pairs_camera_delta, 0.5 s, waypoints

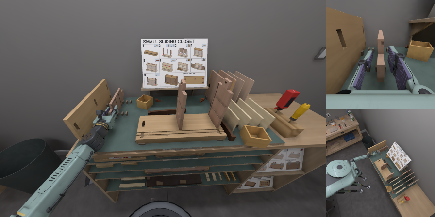R -318 7 679, -5 -56 83, 100 -3 4, 40. Base. Camera 508, 0 -80 -60

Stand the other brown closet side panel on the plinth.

position x=-2 y=-22 z=+34 rotation rx=+0.0 ry=-0.1 rz=-0.1 | base forward=+0 left=+0 turn_left=+0.0
